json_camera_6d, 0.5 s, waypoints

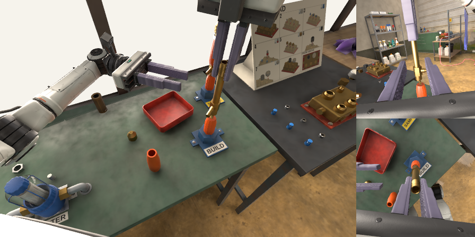R 100 -105 395, 0 64 77, 85 41 -34, 17. L 5 -100 461, 92 28 -27, -38 71 -60, 40. Base. Head 12 50. Camera 501, 0 -64 -77
{"right": {"position": [0.100, -0.105, 0.395], "rotation": [0.528, -0.651, 0.545, 0.849, 0.407, -0.336], "gripper": 0.017}, "left": {"position": [0.005, -0.100, 0.461], "rotation": [-0.022, -0.652, -0.758, -0.383, 0.705, -0.596], "gripper": 0.040}, "base": [0.000, 0.000, 0.000], "head": [0.209, 0.874]}

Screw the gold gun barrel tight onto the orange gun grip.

{"right": {"position": [0.098, -0.096, 0.402], "rotation": [0.528, -0.651, 0.545, 0.849, 0.408, -0.336], "gripper": 0.000}, "left": {"position": [0.005, -0.100, 0.461], "rotation": [-0.023, -0.652, -0.758, -0.383, 0.706, -0.596], "gripper": 0.040}, "base": [0.000, 0.000, 0.000], "head": [0.209, 0.874]}
